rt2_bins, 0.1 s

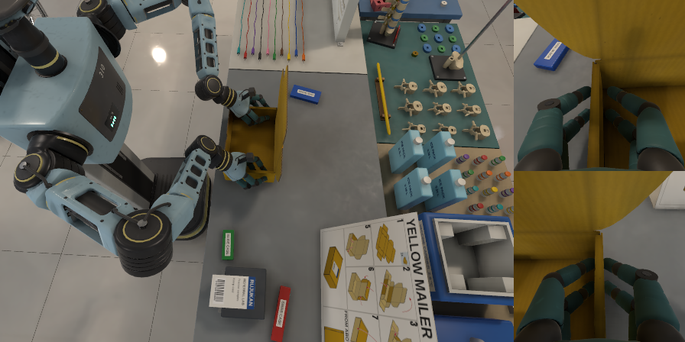R 510 -128 39, 72 -5 -69, -6 -100 1, 6, tips 19 -11 129, 19 11 129, -19 11 128, -19 -10 128. L 522 110 40, 77 1 -64, -6 -99 -10, 19, tips 19 18 131, 19 -17 131, -19 -17 131, -19 16 131. Base. Camera 505 -448 825, -1 40 -92, 100 0 -1

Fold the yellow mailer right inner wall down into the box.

0 128 128 127 128 126 128 254 128 128 128 128 129 128 128 128 128 128 127 128 128 128 128 128 128 128 182 128 128 128 128 129 128 128 128 128 128 127 128 128 128 128
